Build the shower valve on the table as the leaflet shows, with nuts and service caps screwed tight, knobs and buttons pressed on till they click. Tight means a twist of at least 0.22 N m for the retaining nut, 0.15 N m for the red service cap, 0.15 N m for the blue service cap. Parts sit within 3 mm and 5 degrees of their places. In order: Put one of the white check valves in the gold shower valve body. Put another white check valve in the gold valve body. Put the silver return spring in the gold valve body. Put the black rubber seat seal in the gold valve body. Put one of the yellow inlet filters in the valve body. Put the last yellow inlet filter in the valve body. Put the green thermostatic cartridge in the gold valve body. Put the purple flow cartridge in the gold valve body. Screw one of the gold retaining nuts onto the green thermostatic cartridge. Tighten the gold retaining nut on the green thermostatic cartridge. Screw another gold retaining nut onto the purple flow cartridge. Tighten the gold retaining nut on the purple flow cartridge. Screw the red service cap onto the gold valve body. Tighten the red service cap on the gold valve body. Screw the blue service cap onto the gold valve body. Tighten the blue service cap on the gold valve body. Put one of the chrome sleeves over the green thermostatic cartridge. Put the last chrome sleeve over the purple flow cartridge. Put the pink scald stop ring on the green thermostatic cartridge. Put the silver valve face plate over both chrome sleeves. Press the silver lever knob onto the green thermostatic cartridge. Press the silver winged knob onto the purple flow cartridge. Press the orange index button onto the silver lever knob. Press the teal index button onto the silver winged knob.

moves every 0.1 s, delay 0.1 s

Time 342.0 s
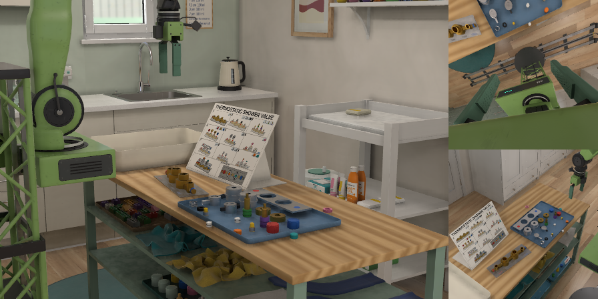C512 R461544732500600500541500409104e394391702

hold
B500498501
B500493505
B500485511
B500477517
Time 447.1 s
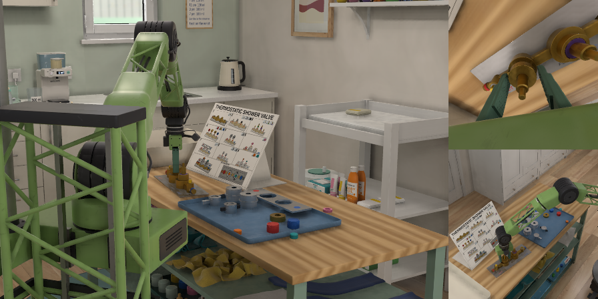C512 R453648857500600500525500403054e448521760

R500500500500460500500
R500500500500460500500
R500500500500460500500
R500500500500460500500
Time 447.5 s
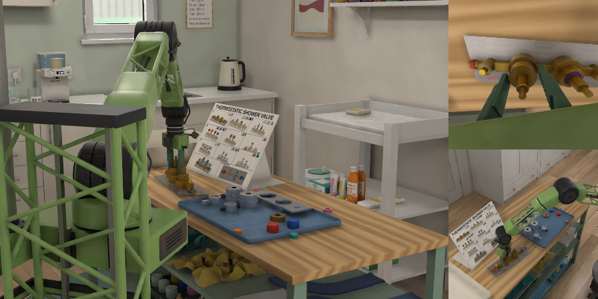C512 R453648857500600500576500435054e448521760

R500500500500460500500
R500500500500460500500
R500500500500460500500
R500500500500459500500
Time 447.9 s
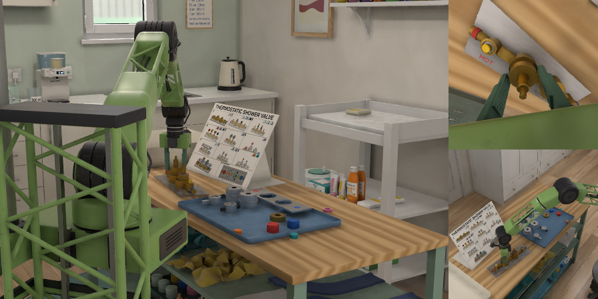C512 R453648857500600500599500489054e448521760

R500500500500459499500
R500500500500460499500
R500500500500460500500
R500500500500460500500
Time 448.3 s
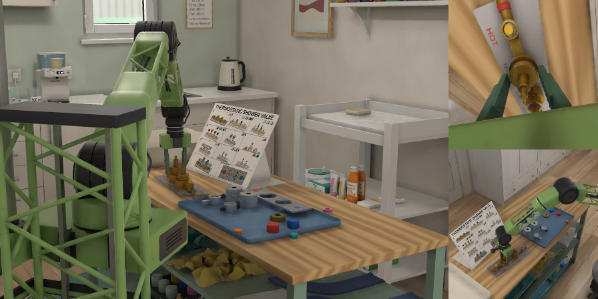C512 R453648857500600500587500549054e448521760

R500500500500460500500
R499500500500460500500
R500500500500460500500
R500500500500459500500
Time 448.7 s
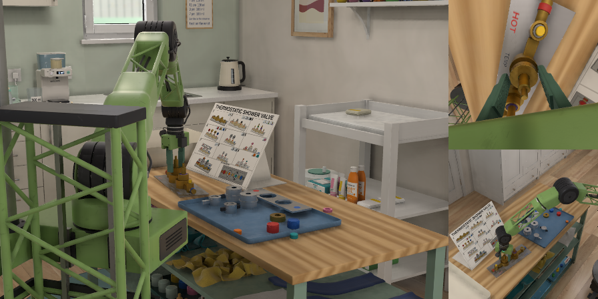C512 R453648857500600500544500590054e448521760

R500500500500459499500
R500500500500460499500
R500500500500460500500
R501500500500460500500
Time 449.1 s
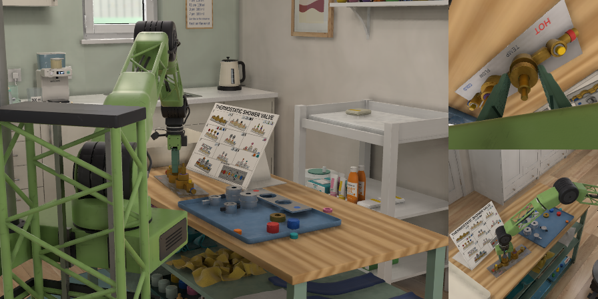C512 R453647857500600500485500599054e448521760

R500500500500460500500
R499500500500460500500
R500500500500460500500
R500500500500460500500
